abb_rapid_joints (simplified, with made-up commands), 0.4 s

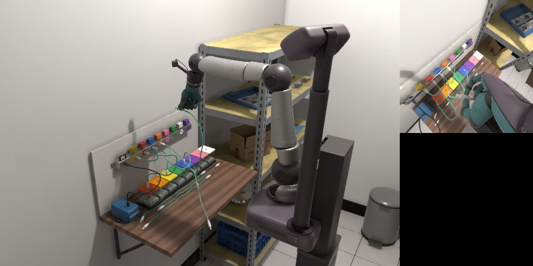R joints -2 11 -7 78 -3 73 79, 560 -10 1299, 18 52 -84, 26 -84 -47, 0, tips 17 35 106, 21 55 108, 6 45 62, -10 43 56, -22 42 51. Torso joints 761. Base. Camera -328 1153 1854, 51 -76 -41, -83 -56 0
MoveAbsJ [-2.3,11.4,-6.9,78.2,-2.9,72.6,79.2], v10, fine, tool0;
g_MoveTo 0.2;
Set_thumb [17.1,34.8,106.4];
Set_index [21.3,55.3,108.1];
Set_middle [6.5,44.8,62.1];
Set_ring [-10.1,43.2,55.6];
Set_little [-21.9,41.8,50.7];
Set_torso [760.7];
Set_base [0.0,0.0,0.0];

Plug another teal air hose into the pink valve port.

MoveAbsJ [8.9,22.8,-5.2,80.0,11.8,66.2,81.0], v300, fine, tool0;
g_MoveTo 0.0;
Set_thumb [18.8,44.9,100.9];
Set_index [20.5,46.0,102.4];
Set_middle [6.5,44.6,62.5];
Set_ring [-10.2,43.5,55.4];
Set_little [-21.5,41.8,50.7];
Set_base [0.1,0.0,0.0];
